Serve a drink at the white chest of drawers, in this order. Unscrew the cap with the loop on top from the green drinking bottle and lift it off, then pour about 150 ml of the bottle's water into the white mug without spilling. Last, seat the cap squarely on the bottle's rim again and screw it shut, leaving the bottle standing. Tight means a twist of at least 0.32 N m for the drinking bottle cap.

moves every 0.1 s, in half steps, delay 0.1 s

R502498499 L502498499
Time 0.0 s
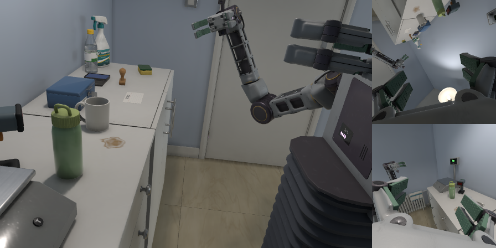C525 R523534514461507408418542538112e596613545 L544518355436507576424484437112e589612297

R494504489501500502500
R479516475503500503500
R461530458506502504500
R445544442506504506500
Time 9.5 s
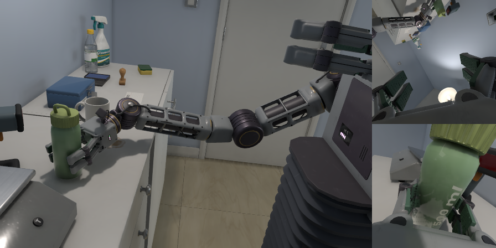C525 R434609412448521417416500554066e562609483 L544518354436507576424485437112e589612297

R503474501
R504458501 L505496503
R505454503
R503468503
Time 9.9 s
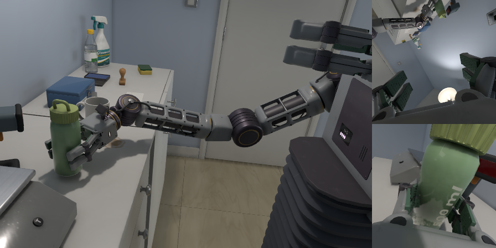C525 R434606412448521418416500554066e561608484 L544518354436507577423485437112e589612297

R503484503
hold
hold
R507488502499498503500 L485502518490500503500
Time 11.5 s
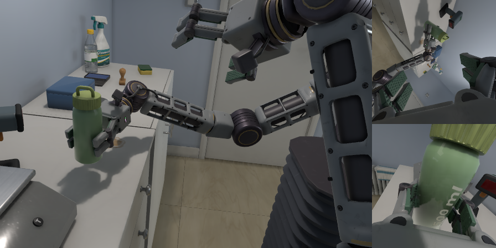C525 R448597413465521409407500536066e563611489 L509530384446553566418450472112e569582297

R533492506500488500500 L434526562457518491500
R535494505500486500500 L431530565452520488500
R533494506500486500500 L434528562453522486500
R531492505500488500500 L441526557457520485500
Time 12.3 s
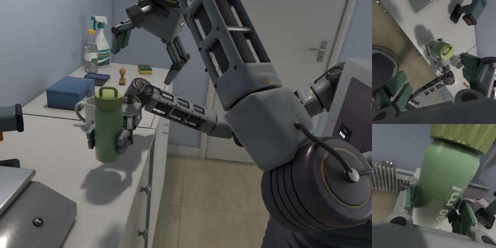C525 R461596415481521404402500519066e565613493 L481544407476592530409467527112e547552330

R522498503500492500500 L466522532474516485500e492438585
R520496502498492501500 L473518528477514487500e496450585
R520496502500492500500 L478520524479512488500e502460583
R520498502500494500500 L480520521482510489500e504466589
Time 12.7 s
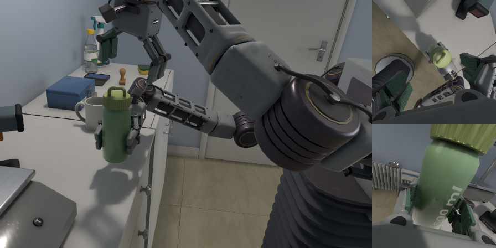C525 R465597416488521403401500513066e566614494 L473549414490599514411485543112e545539346

R517496501500494500500 L484518516482510491500
R513498502 L491518511487508492500
R509496501500498500500 L498512507492504494500
hold
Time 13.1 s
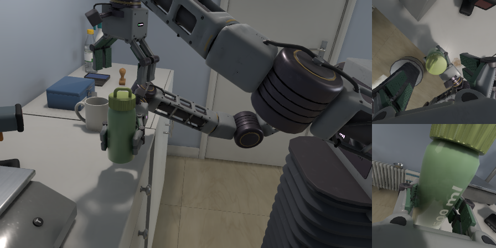C525 R468597416491521403400500509066e567615494 L469554418499600502414499550112e546534363

hold
L505496496
R504496499
hold
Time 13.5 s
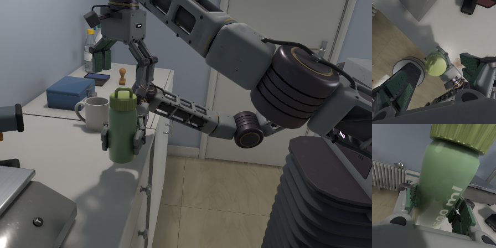C525 R469597416492521403400500508066e567615494 L468555418500600500414500551112e547534365

L506498498
L510496497
hold
hold
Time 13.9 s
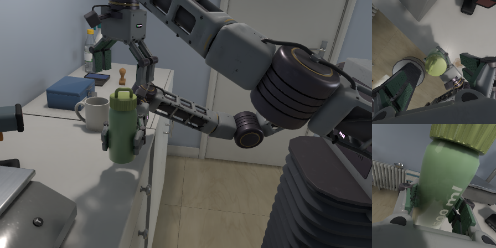C525 R469597416492521403400500508066e567615494 L469555418500600500414500551112e546534364

L504498501
L504498501
L504500501500508500476
L504508501500538500500
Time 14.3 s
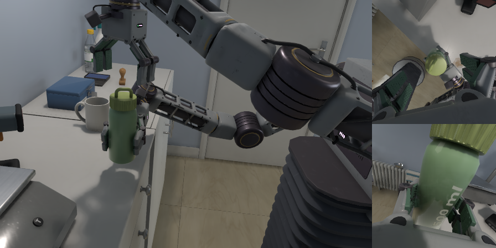C525 R469597416492521403400500508066e567615494 L469555418500600500414500551112e546534364

L505516503500566500500
L503520503500578500500
L504522505501582502500
L506522504501582502500
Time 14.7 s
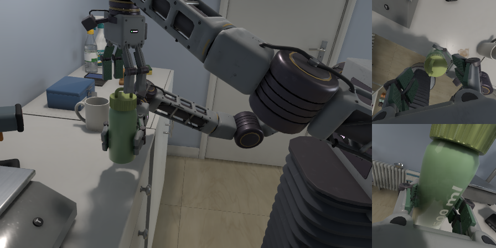C525 R469597416492521403400500508066e567615494 L469558418500600500436500577088e546536363

L505522503500582500500
L504524501500584500500
L504526501500584500500
L504524501500580500500
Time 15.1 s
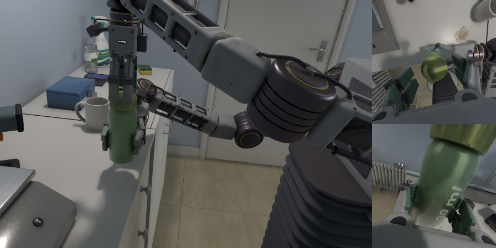C525 R469597416492521403400500508066e567615494 L469564420500600500502500600088e545539361

L504518501500564500500
L504512499500544500500
L504504499501524502500
hold
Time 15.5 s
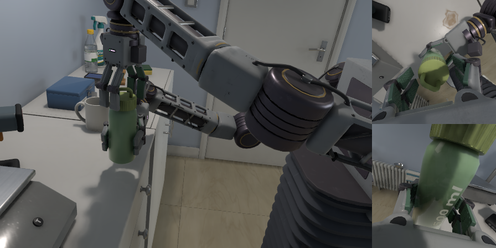C525 R469597416492521403400500508066e567615494 L469569420500600500549500587088e544541359

L504496499500500500500
hold
hold
L504498499500500500460
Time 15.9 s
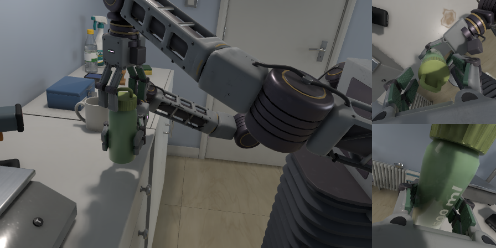C525 R469597416492521403400500508066e567615494 L469569420500600500552500585088e544542359

hold
hold
hold
hold
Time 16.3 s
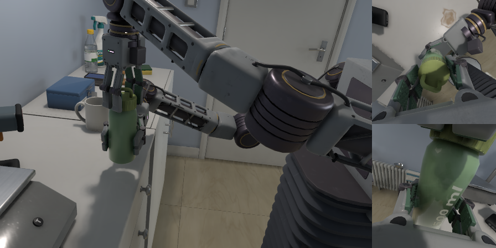C525 R469597416492521403400500508066e567615494 L469569420500600500552500585061e544542359

hold
L504496499500498500500
L504496499500480500500
R502496499501504502500 L504496499500460500500
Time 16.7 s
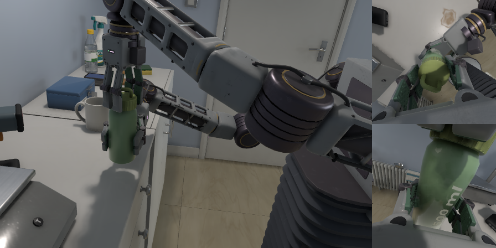C525 R469597416492521402400500508066e567615494 L469569420500600500552500585060e544541359

R500496500501510502500 L504496499500438500500
R502496499501512502500 L504496499500424500500
R502496499501512502500 L504496501500418500500
R502496499501510502500 L504496499500418500500
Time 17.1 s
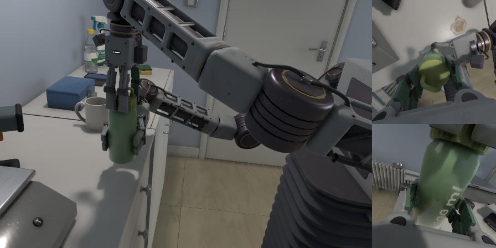C525 R468597416489521403401500511066e568617495 L469569420500600500514500599060e544541359

R502496499501508502500 L504496501500420500500
R504496499501508502500 L504496499500420500500
R504496499501508502500 L504496499500420500500
R504496499501506502500 L504496499502420499500
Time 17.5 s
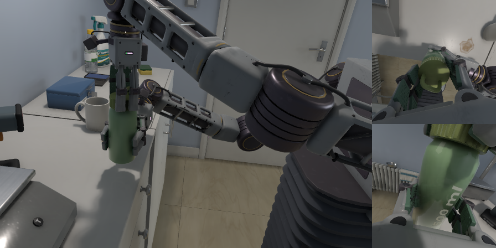C525 R468597416482521404402500518066e570619496 L469569420500600500454500589059e544541359

R502496499501506502500 L504496499500420500500
R502496499501508502500 L504496499500420500500
R502496499501508502500 L504496499502420499500
R504496499501508502500 L504496499502420499500
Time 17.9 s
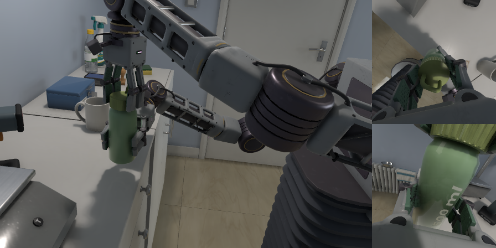C525 R468597416477521405403500523066e572621496 L469569420500600500412500547059e544541359

R504496499501506502500 L504496501500420500500
R502496499499506503500e503506491 L504496501500420500500
R502494499501508502500 L504496501502420499500
R504494499501508502500 L504496499502420499500
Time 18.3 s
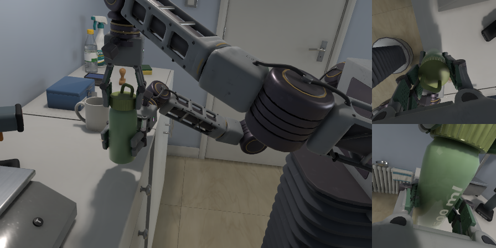C525 R468597416472521406404500528066e574623496 L469569420500600499401499488059e544541359

R504496499501506502500 L504496499502420499500
R502496499499506503500 L504496499502422499500
R502496499499508503500 L504496499502422499500e498510513
R502496499499508503500 L504496501502420499500
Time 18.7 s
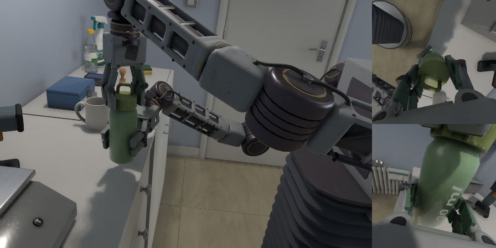C525 R468597416467521408406500533066e575624497 L469569420500600500425500433059e544541359

R502496499500508500500 L503498501502420499500
R504496499500506500500 L504496499502420499500
R504496499499506503500 L504496499502420499500
R501496497499508503500 L504496499503420501500
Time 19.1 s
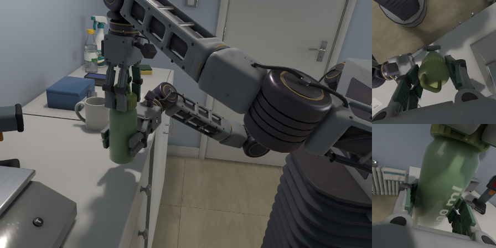C525 R468597416462521410408500539066e577626497 L469569420500600499477499403059e544542360

R502496499501508502500 L502496499503420501500
R504496499501508502500 L503496501503422501500
R504494499498508501500 L504496501503420501500
R504496499499506503500 L504496501501420502500
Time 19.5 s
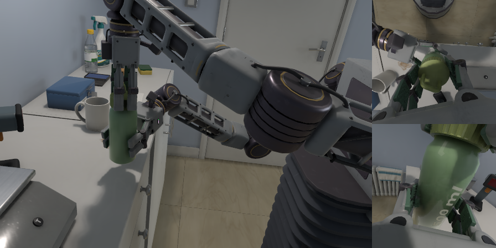C525 R468597416457521412410500544066e578627498 L469568420500600500536499407059e544542360

R502496499501506502500 L502496499503420501500
R502496499500508500500 L502496499503420501500
R503496497500508500500 L502496499503420501500
R504496499501508502500 L503496501501420502500
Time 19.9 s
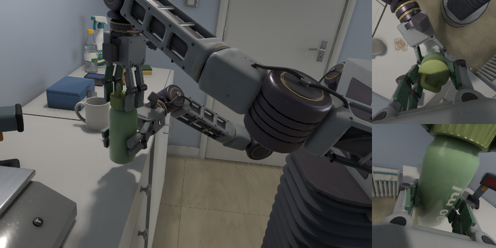C525 R468597416453521415413500549066e580628498 L469568420501600500583499444059e544542360

R504496499501506502500 L503496501501422502500
R504496499501506502500 L502496499501420502500
R503496497501508502500 L502496499501420502500
R503496497501508502500 L502496499501422502500
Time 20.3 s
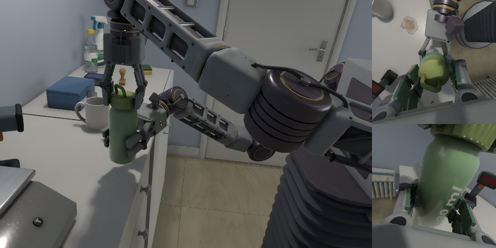C525 R467597417448521417415500553066e581630497 L469568420501600499600499501059e544542360

R504496499501506502500 L502496499501428502500
R504496499503504501500 L502496499503444501500
L502496499501462502500
R504496499501502502500 L502496499501480502500
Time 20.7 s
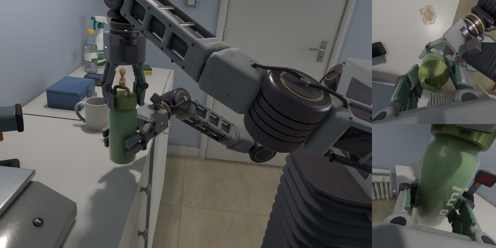C525 R467597417444521420418501557066e582631497 L469568420501600500586500551059e544542360

hold
L504498499
hold
hold
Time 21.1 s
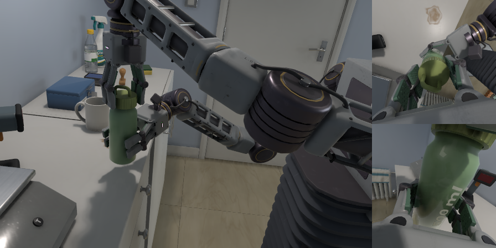C525 R467597417444521420418501558066e583631497 L469568420500600500581500559059e544543360

L502496499
L502492499
L502488499
L504486499
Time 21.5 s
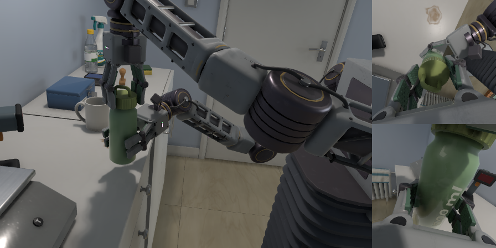C525 R467597417444521420418501558066e583631497 L469568420500600500581500559059e544542360

L504486499
L504486499
L502488499
hold
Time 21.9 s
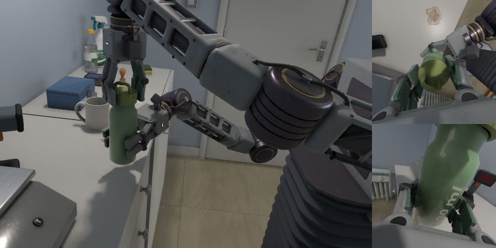C525 R468597416444521420418500558066e583631497 L469565420500600500581500559059e544541360

hold
R502496499500498500500
hold
hold
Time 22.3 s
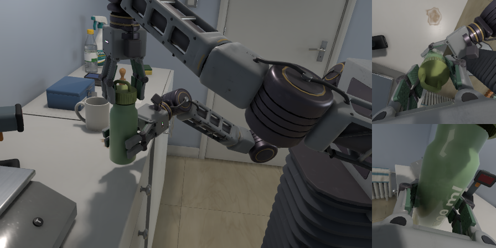C525 R468597416444521420418500557066e583631497 L469565420500600500581500558059e544541361

L506478500501502502500
L509462503501506504500
L513458506502514512500
L513464508502520520500
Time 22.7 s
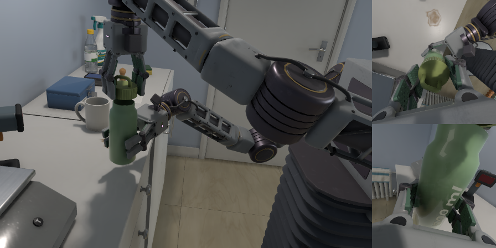C525 R467597416444521420418500557066e582631497 L469561420498600501582501557059e545539361

L516468510506524523500
L519472513506524523500e496510463
L522476516505524522500
L525480519505524522500
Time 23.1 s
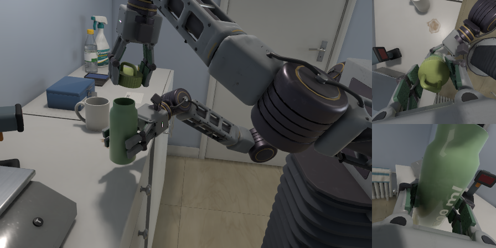C525 R468597416444521420418500557066e583631497 L472555423482598505589514542059e545539352

L528486520505524522500
L528488522505524522500
L528490522505524522500
L528492520505522522500
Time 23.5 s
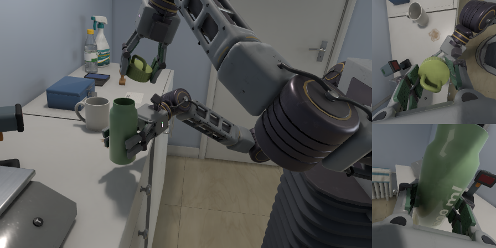C525 R468597416444521420418500557066e583630497 L477552427468594513592528526059e545541343

L522494516503518516500
L516496510501512510500
L508496506
hold
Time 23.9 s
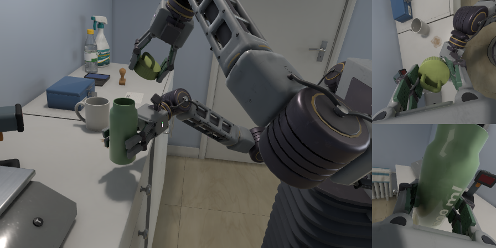C525 R468597416444521420418500557066e583630497 L482551431458589520591540515059e546543338

hold
hold
hold
hold
